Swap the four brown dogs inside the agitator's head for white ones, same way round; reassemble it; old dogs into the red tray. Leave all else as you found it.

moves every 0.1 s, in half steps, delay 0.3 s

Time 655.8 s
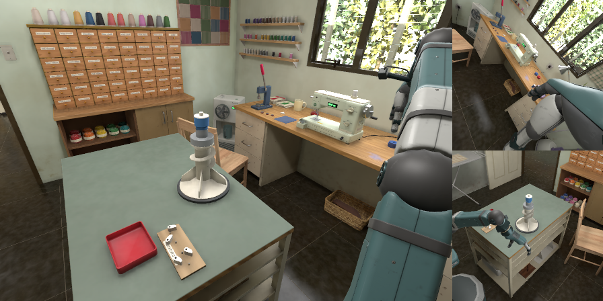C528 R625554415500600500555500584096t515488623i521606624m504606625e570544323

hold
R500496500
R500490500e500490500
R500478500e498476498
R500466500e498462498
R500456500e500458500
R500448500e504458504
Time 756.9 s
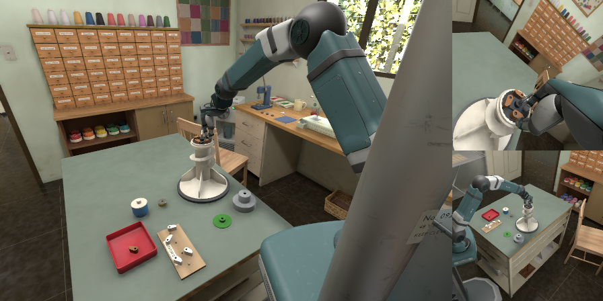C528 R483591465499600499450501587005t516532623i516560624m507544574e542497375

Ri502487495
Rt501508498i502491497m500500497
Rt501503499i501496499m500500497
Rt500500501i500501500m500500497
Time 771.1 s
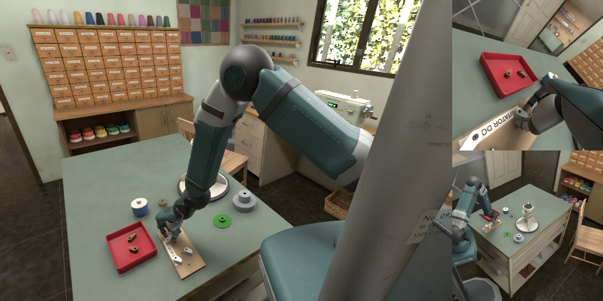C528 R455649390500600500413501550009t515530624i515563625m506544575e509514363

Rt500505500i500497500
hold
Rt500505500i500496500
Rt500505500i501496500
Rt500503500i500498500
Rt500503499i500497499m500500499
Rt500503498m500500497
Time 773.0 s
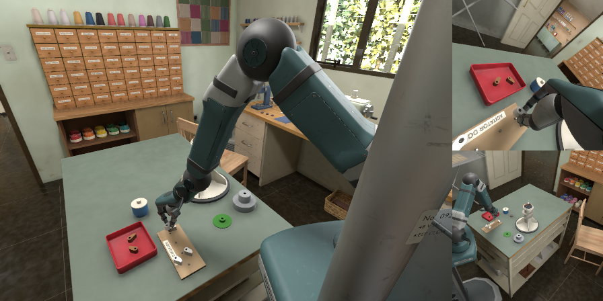C528 R457631395500600500416500554001t515536625i516560626m506544569e522500360

R541418605501522498500
R541420605501520498500
R540418607500520500500
R542420608500520500500
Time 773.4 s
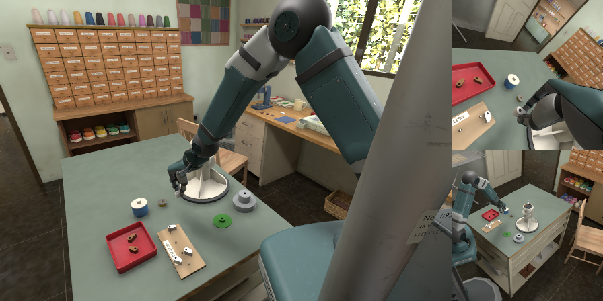C528 R464613415500600499425500566001t515536625i516560626m506544569e533493362

R542418608500520500500
R542420608500518500500
R541420605501516498500
R540426598501514498500
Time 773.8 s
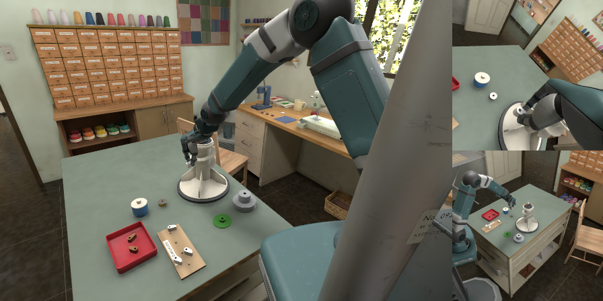C528 R472597437500600499436501576001t515536625i516560626m506544569e540491364

R535436585502514501500
R526452563502510501500
R518468542502506501500
R509484522
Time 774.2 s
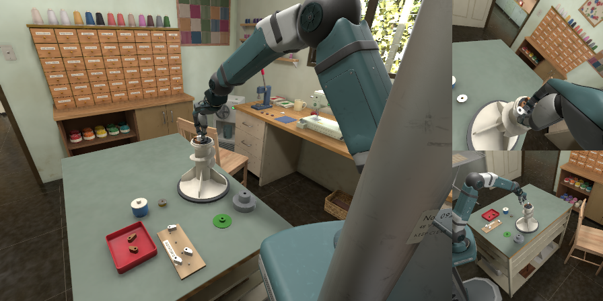C528 R480581457500600499445501583001t515536625i516560626m506544569e544492369

R505494509
R501498503500500500500
hold
hold
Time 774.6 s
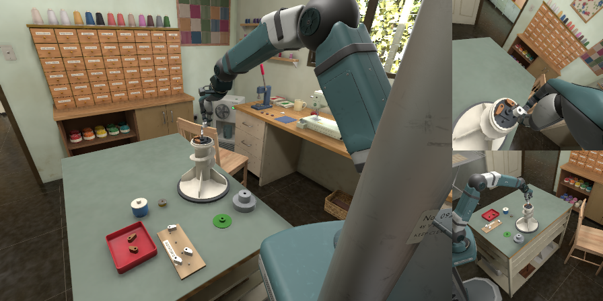C528 R482575465500600499448500586001t515536625i516560626m506544569e544493371

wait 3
R503512499
R503528499
R503548499
R503560499
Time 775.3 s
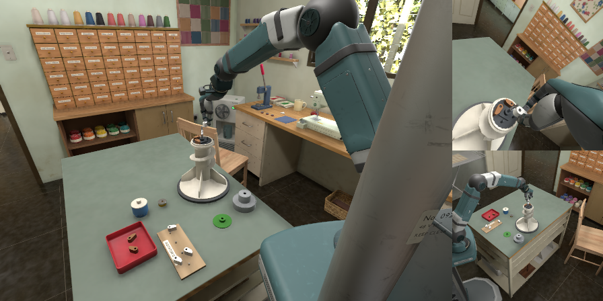C528 R483575465500600499448500586001t515536625i516560626m506544569e544493371

R503558499
R501544498
R500530500
R500522500t501504498m500500499
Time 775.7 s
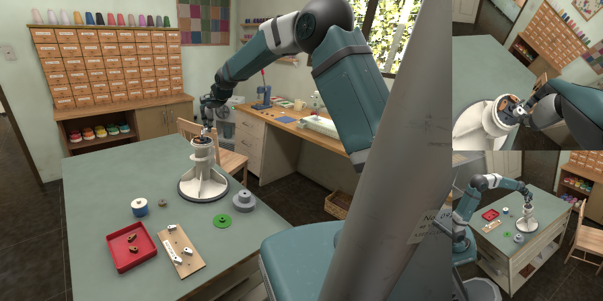C528 R483585464500600499448501586001t515536625i516560626m506544569e543496374

R500518500
R500514500
R502510501
R500504500
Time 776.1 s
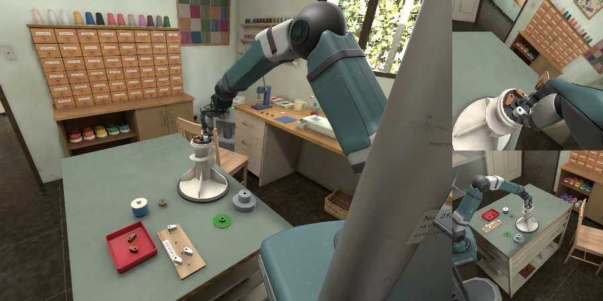C528 R483591464500600499448501586001t516536624i516560626m506544568e542497375

hold
hold
hold
Rt500502499i500498499
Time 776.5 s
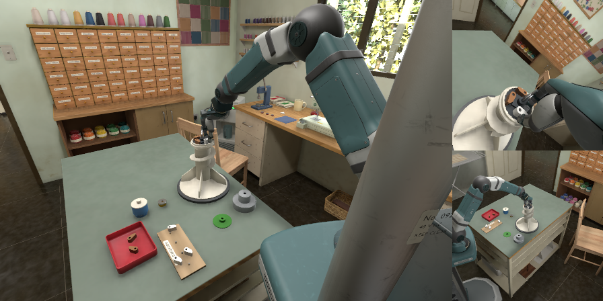C528 R483593464500600499448500586001t516536624i516560626m506544568e541498376

Rt501500500i500499500
Rt500498500i500502500
Rt500497500i500503500
hold
